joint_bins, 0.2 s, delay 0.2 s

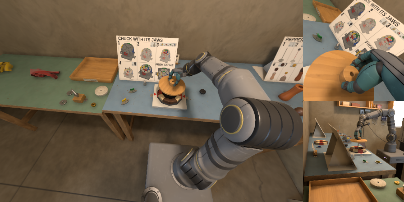R joints 44 6 42 105 34 49 -46, 481 79 993, -12 21 -97, 87 50 0, 33, tips 12 15 104, 18 60 105, 4 61 105. Torso joints 467. Base. Camera 13 165 1430, 59 5 -81, 8 -100 0

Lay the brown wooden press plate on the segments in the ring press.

127 129 128 129 127 126 128 56 128 128 128 128 128 128 128 128 128 128 128 128 128
